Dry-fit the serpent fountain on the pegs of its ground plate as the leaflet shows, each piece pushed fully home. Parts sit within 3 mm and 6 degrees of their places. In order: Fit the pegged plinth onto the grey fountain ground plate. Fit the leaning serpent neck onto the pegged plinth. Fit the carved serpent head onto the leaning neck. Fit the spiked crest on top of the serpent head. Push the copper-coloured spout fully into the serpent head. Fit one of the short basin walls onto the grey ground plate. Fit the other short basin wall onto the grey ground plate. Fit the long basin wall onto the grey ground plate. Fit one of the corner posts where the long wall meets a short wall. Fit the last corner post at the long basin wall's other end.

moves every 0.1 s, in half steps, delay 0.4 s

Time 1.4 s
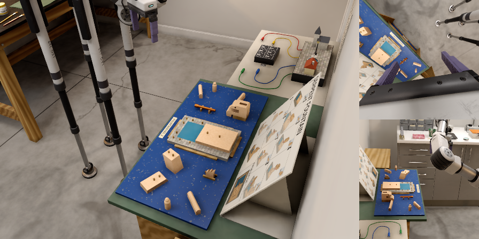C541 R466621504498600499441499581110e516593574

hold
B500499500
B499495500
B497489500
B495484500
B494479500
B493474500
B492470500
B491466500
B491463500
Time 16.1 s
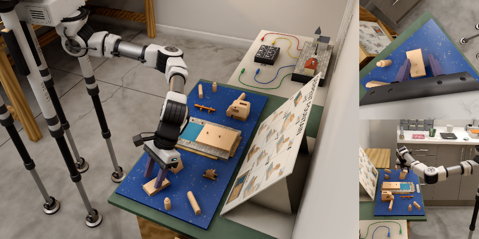C541 R471693405467590471439503579045e485650511

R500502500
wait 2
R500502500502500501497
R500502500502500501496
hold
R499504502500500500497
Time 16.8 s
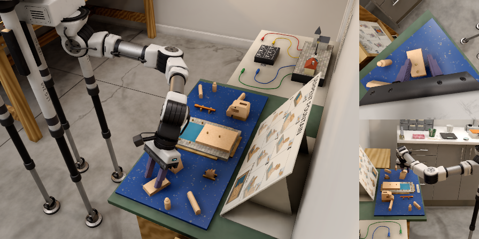C541 R472693405467590471439503579041e485650511

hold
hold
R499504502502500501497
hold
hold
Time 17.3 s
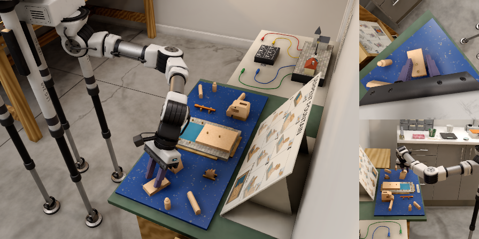C541 R472693404467590471439503579035e485650511

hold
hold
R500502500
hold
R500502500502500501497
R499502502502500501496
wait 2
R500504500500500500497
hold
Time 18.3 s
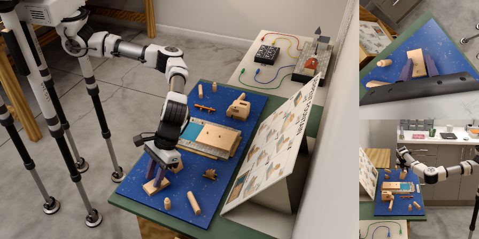C541 R472693405466590471439503579032e485651511

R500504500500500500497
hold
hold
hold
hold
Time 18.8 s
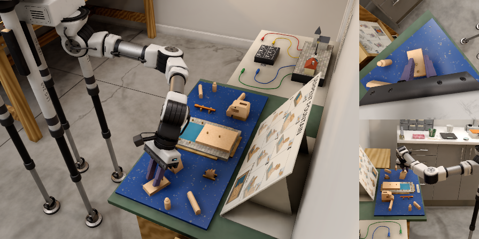C541 R472693405467590471439503579023e485651511

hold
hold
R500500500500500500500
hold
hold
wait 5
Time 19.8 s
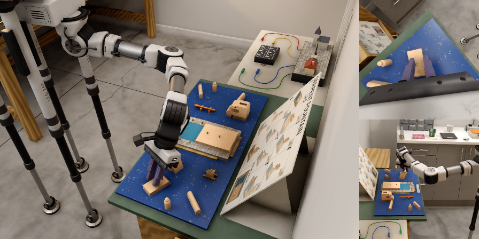C541 R472693405467590471439503579022e485651511

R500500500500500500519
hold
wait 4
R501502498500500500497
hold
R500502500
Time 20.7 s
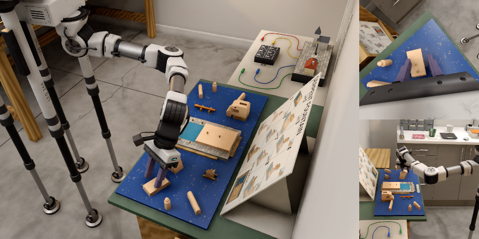C541 R472693405467590471439503579042e485650512

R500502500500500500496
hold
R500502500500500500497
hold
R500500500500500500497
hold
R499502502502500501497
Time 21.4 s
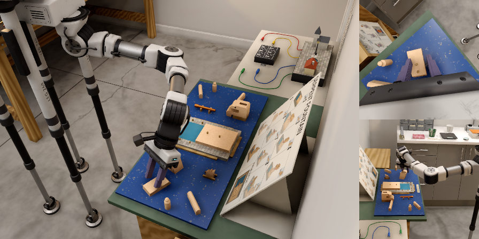C541 R472693404467590470439504579035e485651512

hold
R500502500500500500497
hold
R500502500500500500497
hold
